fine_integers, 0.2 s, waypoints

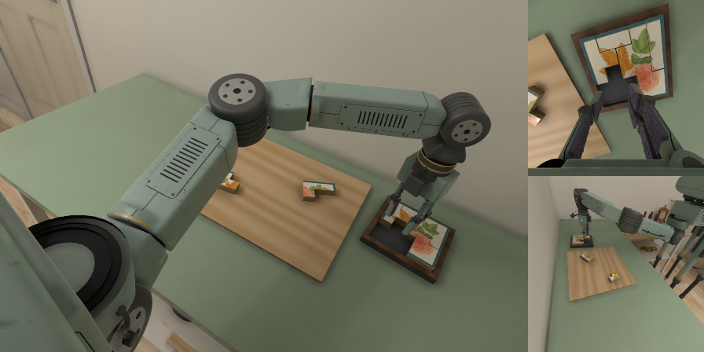R 781 -197 80, 1 0 -100, -19 -98 0, 40. Base. Camera 219 -235 581, 59 44 -68, 66 -75 9
78073,-19738,7955,-31243,2943,-76,3983,0,0,0

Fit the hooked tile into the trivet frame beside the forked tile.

78202,-15382,7955,-30970,5394,31,3980,-6,0,0
